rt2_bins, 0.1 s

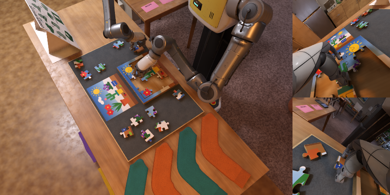R 395 -214 860, -1 0 -100, -100 6 1, 25, tips 15 21 122, 17 79 123, 7 47 78, -11 44 70. L 496 -16 879, 2 -4 -100, -100 -2 -2, 30, tips 14 -18 123, 18 -81 124, 7 -48 69, -11 -46 61. Base. Camera 883 606 1896, -27 -41 -87, -83 56 0

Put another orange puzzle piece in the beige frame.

0 128 128 128 128 128 128 230 128 129 128 128 128 128 128 128 127 128 128 127 128 128 128 128 128 128 181 128 127 127 128 128 128 128 128 129 128 128 129 128 128 128
